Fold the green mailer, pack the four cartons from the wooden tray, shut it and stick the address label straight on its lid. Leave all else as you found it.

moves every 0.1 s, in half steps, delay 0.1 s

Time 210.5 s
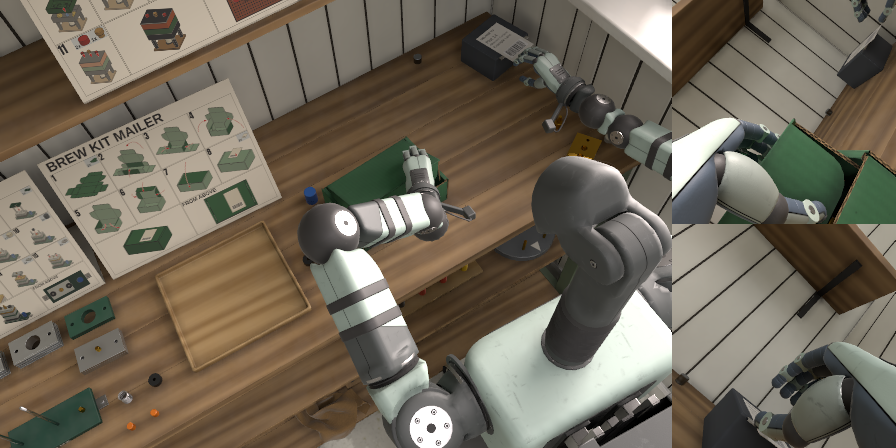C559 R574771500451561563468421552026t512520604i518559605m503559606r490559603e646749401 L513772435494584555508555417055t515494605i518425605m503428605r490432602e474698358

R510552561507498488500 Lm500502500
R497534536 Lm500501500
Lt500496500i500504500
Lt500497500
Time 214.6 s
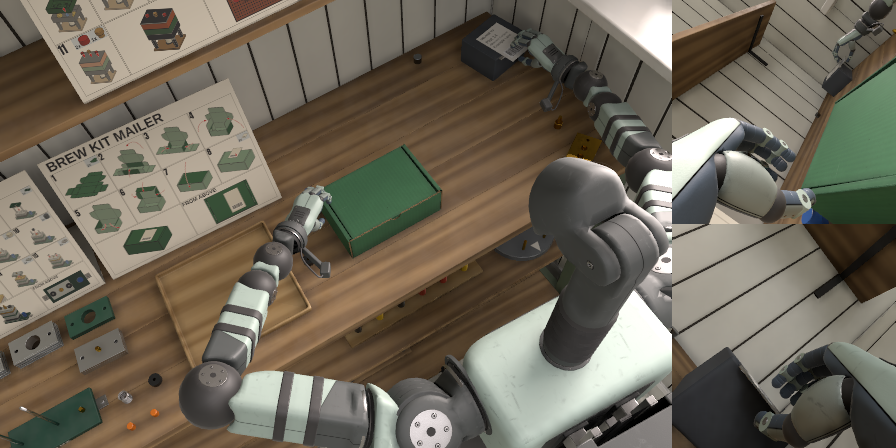C559 R576780523456561566458421545026t512520604i518559605m503559606r490559603e618753414 L460765411520584551469555422027t513480605i518440605m504440606r489443603e433711304

L442498484508510498500t500498499i500502499m500501499
L482498494502504499500t501488496i500507498m500504498r500504500
Lt499498500i500502500m500503500
hold
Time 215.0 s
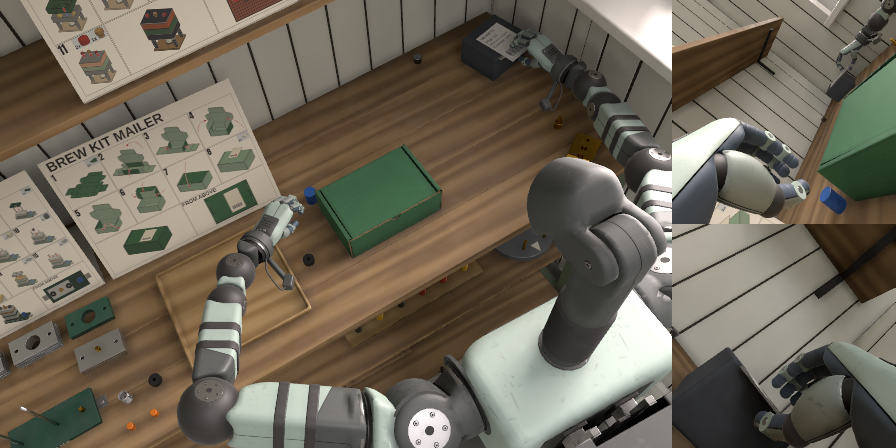C559 R575780523456561566458421545026t512520604i518559605m503559606r490559603e618753414 L449764409525581553465559427010t513470603i518449604m504447604r489449603e432715299

Lt499501502i500502501m500503501
L501498498t501492498i500505499m500502499
R500496494 Lt500499500i500501500m500501500
R502494493 L504498499i500500501m500501500
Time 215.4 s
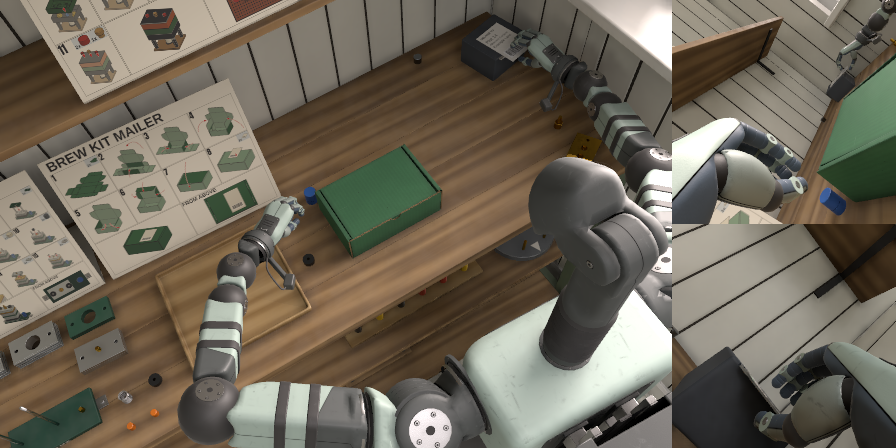C559 R575780523456561566458421545026t512520604i518559605m503559606r490559603e618753414 L450764409525581553465559427003t513467604i518452605m504451605r489451603e432715299

Li500499501
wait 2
Rt500501500m500499500r500498500
Rt500504500i500497500m500495500r500495500
Rt500505500i500496500m500494500r500494500
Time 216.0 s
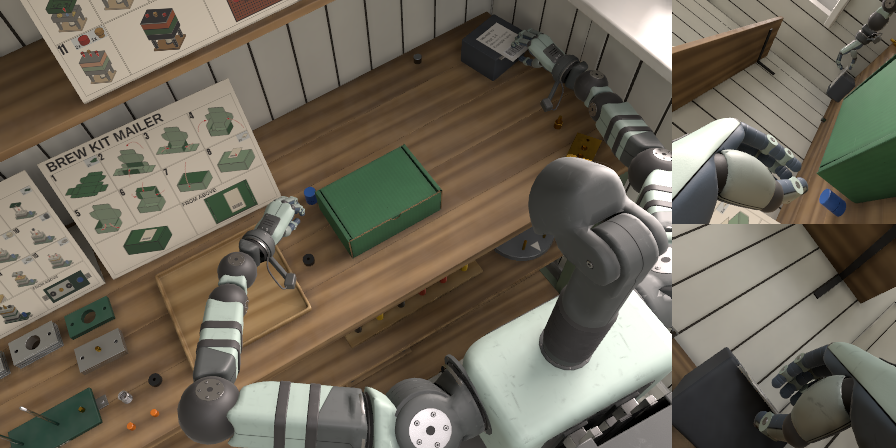C559 R576779523456561566458421545026t512520604i518559605m503558606r490558603e619753413 L450764409525581553465559427006t512470604i518451606m504451605r489451603e432715300

Rt500505500m500494500r500494500
R501498496t500504500i500496500m500494499r500494500
Rt500504500i500496500m500494500r500494500
Rt500504500i500496500m500495500r500494499
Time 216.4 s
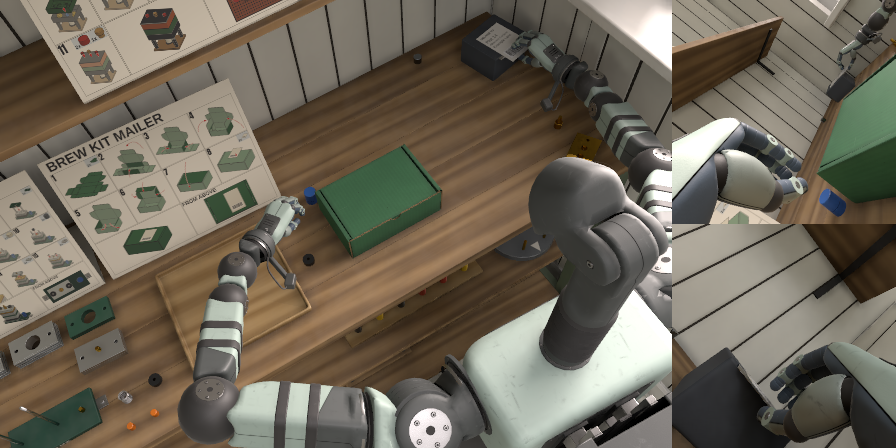C559 R576779523456561566458421545015t512526604i518555605m503551605r490551603e619753413 L450764409525581553465559427006t512470604i518451606m504451605r489451603e432715300

Rt500504500i500496500m500495500r500494499
Rt500504500i500496500m500494500r500495500
Rt500504500i500496500
Rt500505500i500495500m500499500
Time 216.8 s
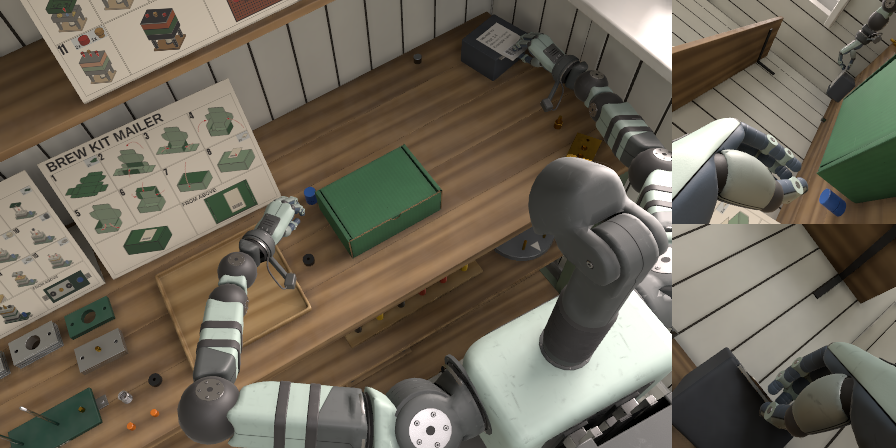C559 R576779523456561566458421545005t513530605i518550605m503545606r490544602e619753413 L450764409525581553465559427006t512470604i518451606m504451605r489451603e432715300

Rt500501500i500495500
Ri500495500
Rt500505498i500499499m501496498r500497500
Rt501512496i500497498m501495498r500496500
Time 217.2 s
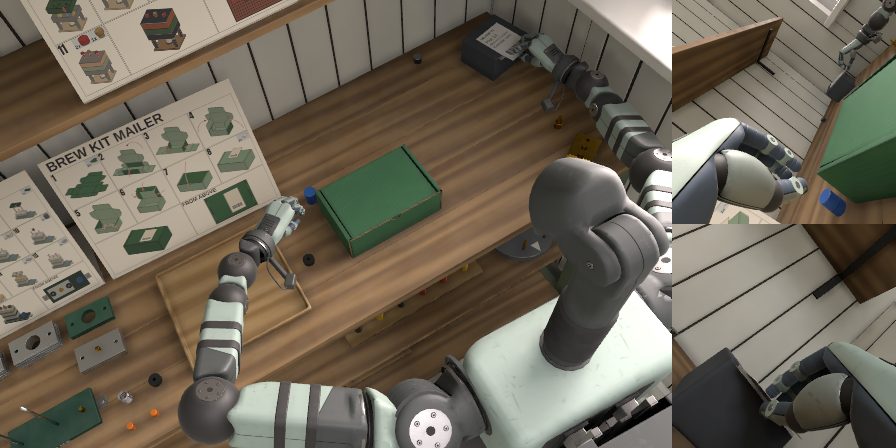C559 R576779522456561566458421545003t513530605i518545606m503545606r490543603e619753413 L450764409525581553465559427006t512470604i518451606m504451605r489451603e432715300

Rt502518494i499495497m501494498
Ri499494497r500497498
Rm500493497r501495497
Rt501514495
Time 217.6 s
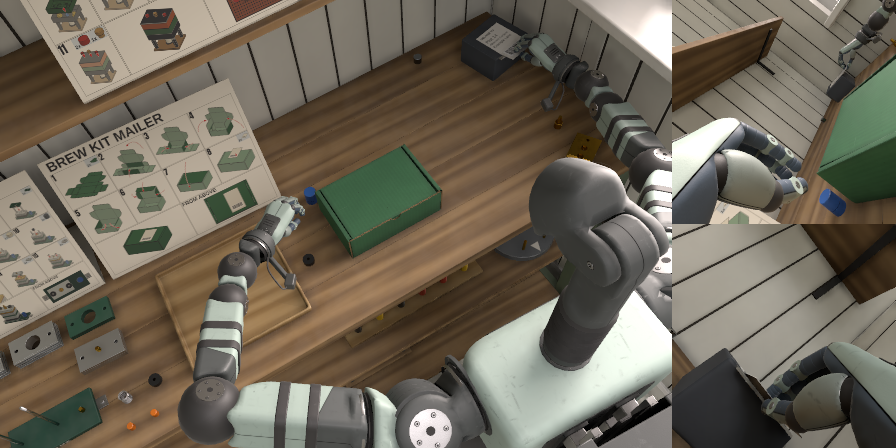C559 R576779523456561567458421545000t513533604i517544605m504545606r489542603e619753413 L450764409525581553465559427006t512470604i518451606m504451605r489451603e432715300

hold
Rr501496498
hold
R499488498
R498468499
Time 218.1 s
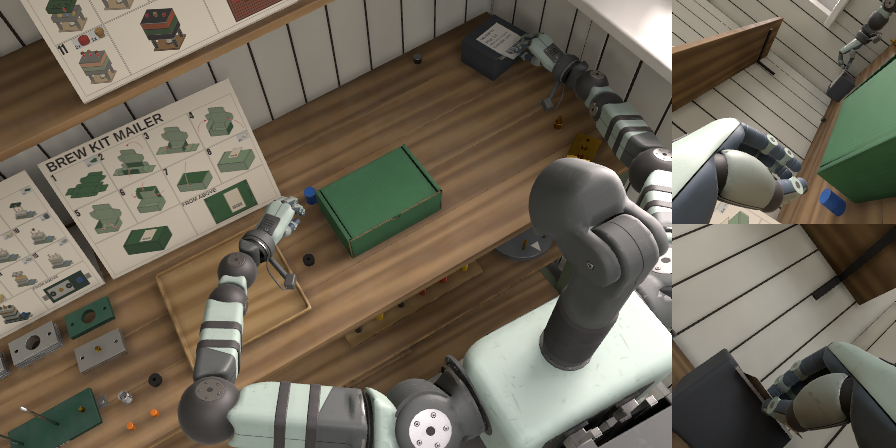C559 R576779523456561567458421545000t513534604i517544604m503544606r490541603e619753413 L450764409525581553465559427006t512470604i518451606m504451605r489451603e432715300

R495454497
R495450495
R491450496
R487454497
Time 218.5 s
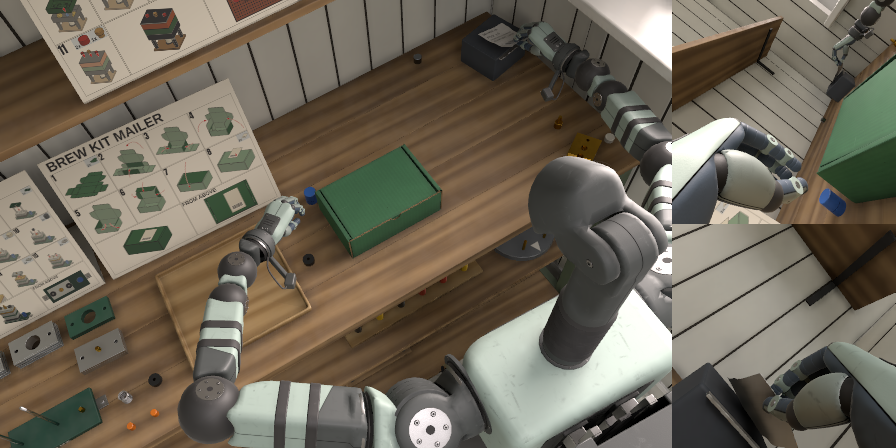C559 R575770523456561566458421545000t513535604i517545604m503542605r490539601e623749413 L450764409525581553465559427006t512470604i518451606m504451605r489451603e432715300

R478456493i500493498
R468456488e503490503
R460456482e504494499
R452456475
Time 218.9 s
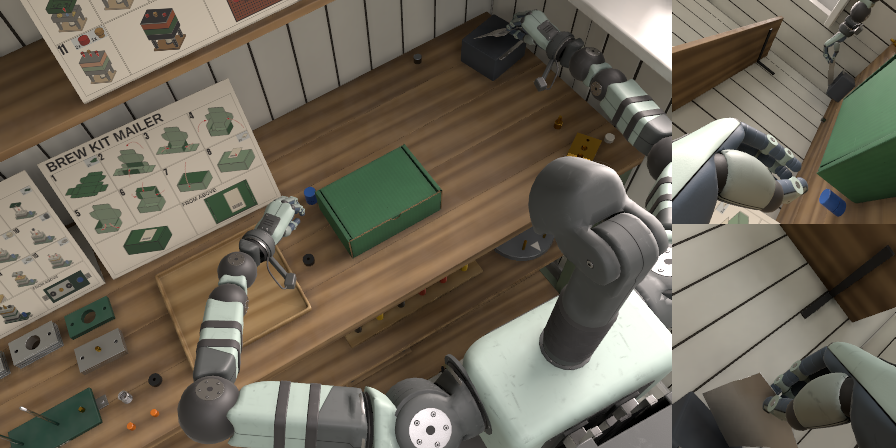C559 R568760522456561566458421545000t513535604i517545605m503542605r490538601e625745414 L450764409525581553465559427006t512470604i518451606m504451605r489451603e432715300

R446460469
R445464465
R439472456498502499500
R431484442498506499500
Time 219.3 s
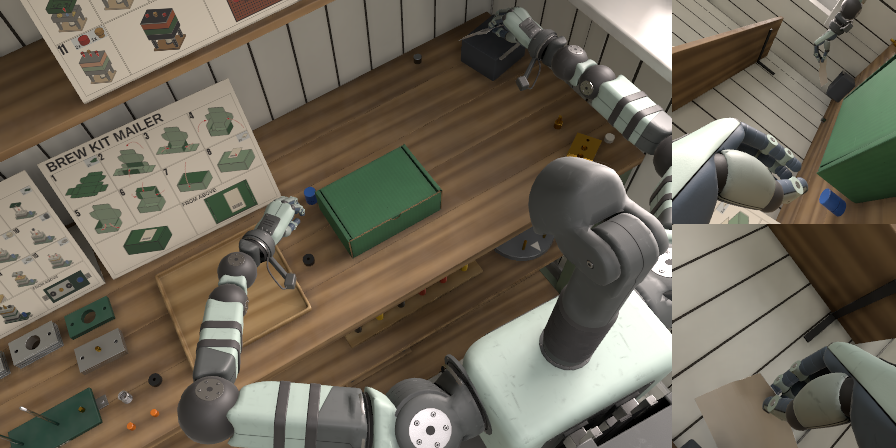C559 R557752515457561566458421546000t513535604i517545605m503542605r490538601e627743413 L450764409525581553465559427006t512470604i518451606m504451605r489451603e432715300

R426492432498510499500e496512499
R425496429495510497500e486512504
R424496429495510497500e475508509
R424496431497510497500t500511495i500492496m500497498r499500500e468510511
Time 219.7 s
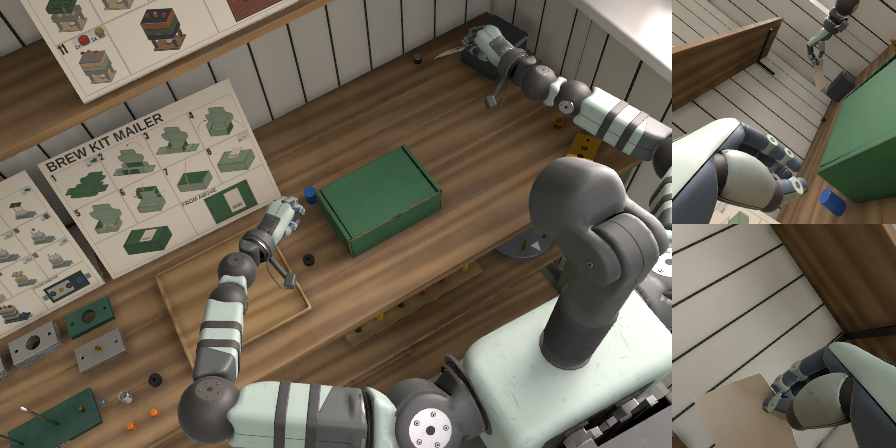C559 R540751500463564567460424551000t513535604i517545605m503542605r490538601e627744413 L450764409525581553465559427006t512470604i518451606m504451605r489451603e432715300

R424496431497510497500e456510514
R426496431498510499500e452510513
R427496428496508499500i499493497r501499500e447510512
R431498425495508497500t499511496i499494498r501498499e443510511
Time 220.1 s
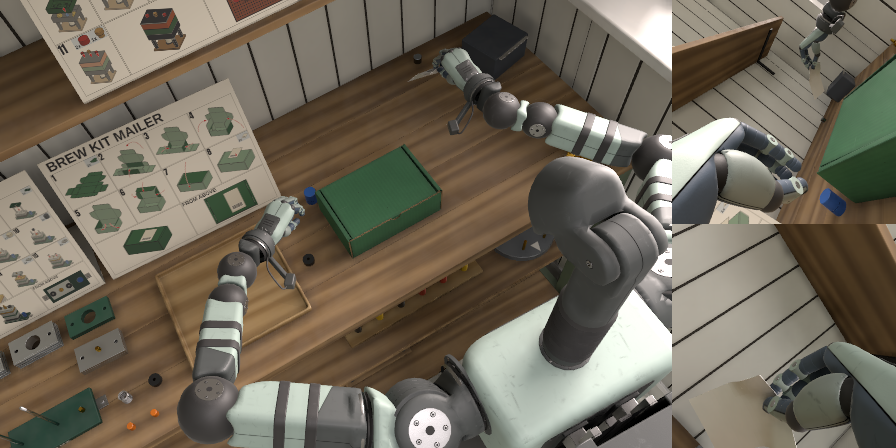C559 R524750485469566568463426555000t513535604i518544604m503542605r489539602e619746415 L450764409525581553465559427006t512470604i518451606m504451605r489451603e432715300

R438496421498506499500t499507498i499496499m501498499e447504510
R445496417499504498500r500499500e451498509
R449498414i500494498e449490509
R448496412500502500500e444480508
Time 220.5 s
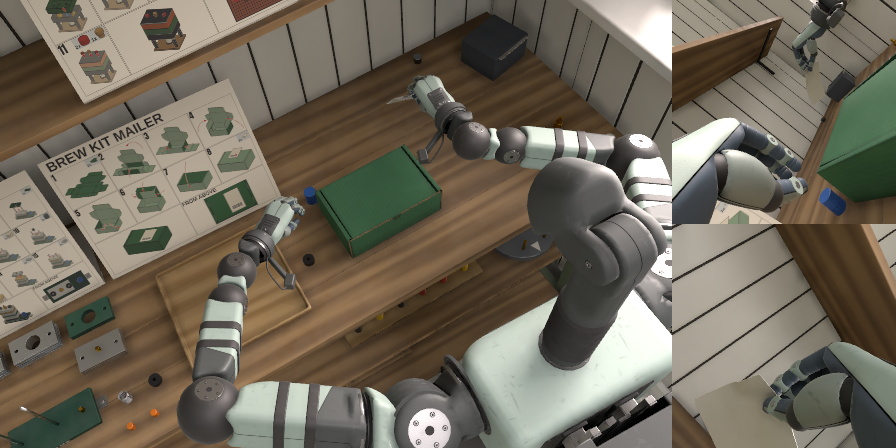C559 R510750467473568568464427558000t513535604i517545605m503542605r490539602e608747417 L450764409525581553465559427006t512470604i518451606m504451605r489451603e432715300

R448498412498502501500
R446498413498502501500
R449498414500504500500
R449498414
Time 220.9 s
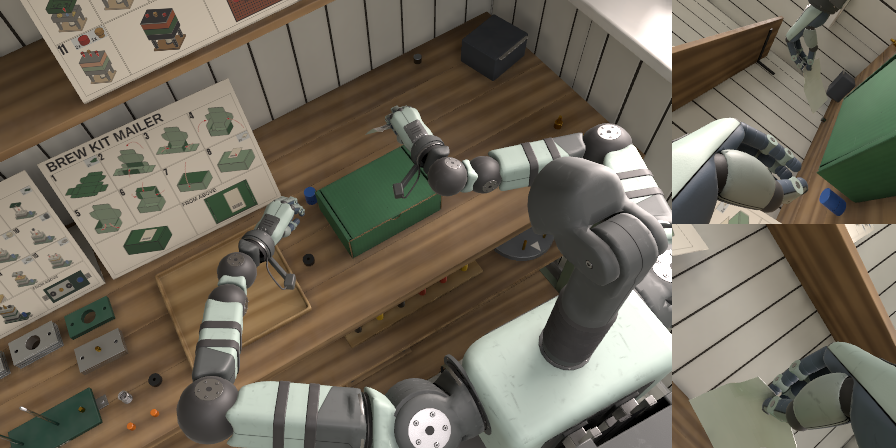C559 R498750448474568568465427559000t513534604i518544605m504542605r490539602e595740419 L450764409525581553465559427006t512470604i518451606m504451605r489451603e432715300

R448496412498502499500 L504498499
R451498414
R467498438
R489498474t499508497i499495498r501498499
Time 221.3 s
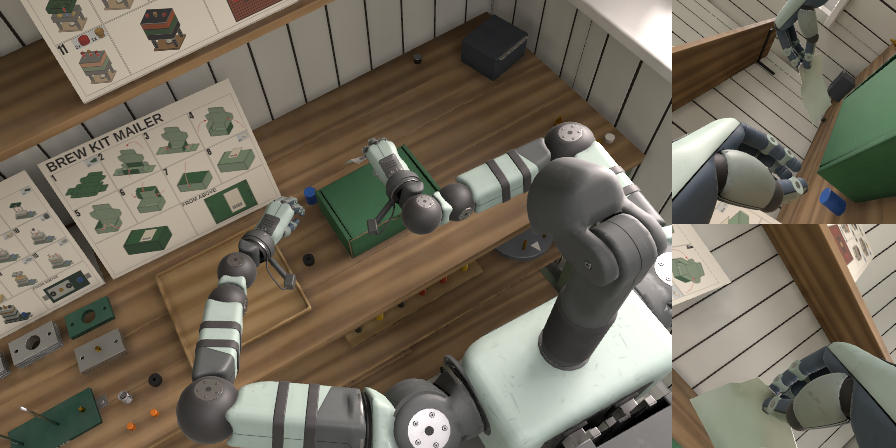C559 R487749429475569568465428560000t513534604i518544605m504542605r490539602e578733416 L450764409525581553465559427006t512470604i518451606m504451605r489451603e432714300

hold
hold
hold
hold
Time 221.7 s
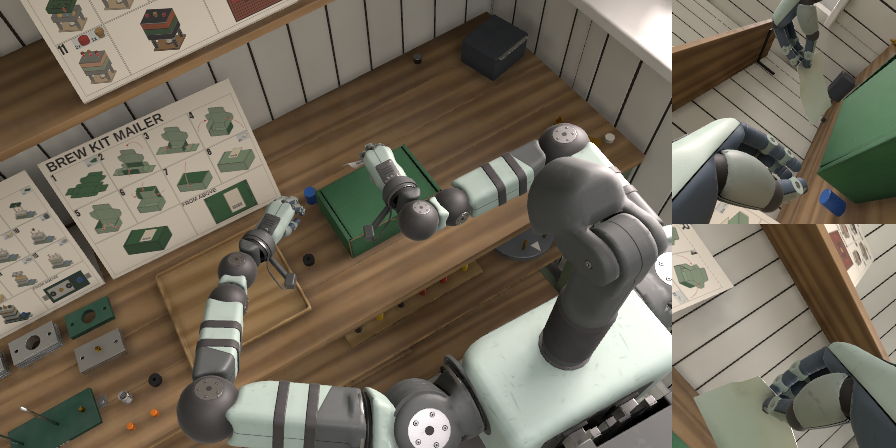C559 R487749428475569568465428560000t513535604i518545605m504542605r490538602e575733416 L450764409525581553465559427006t512470604i518451606m504451605r489451603e432714300

R502498499
R502500501
R505500503
hold
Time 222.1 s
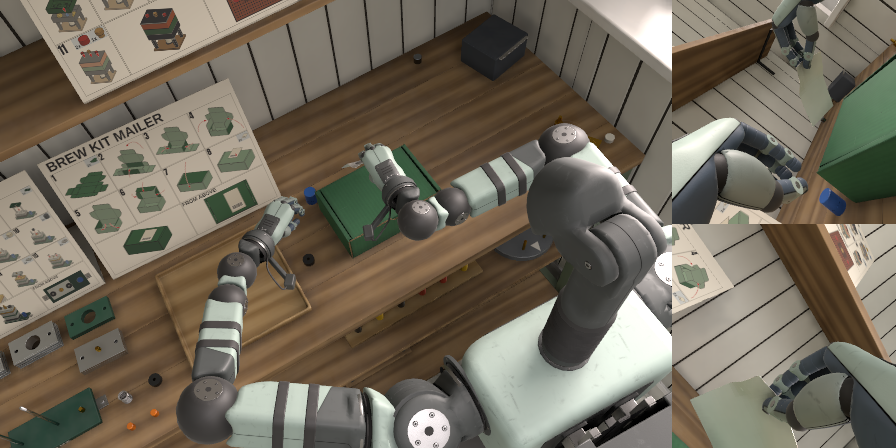C559 R486749428475569568465428560000t513535604i518545605m504542605r490538602e575733416 L450764409525581553465559427006t512470604i518451606m504451605r489451603e432714300

hold
R503504497503494495500
R507508496507486488500
R510512497509484485500
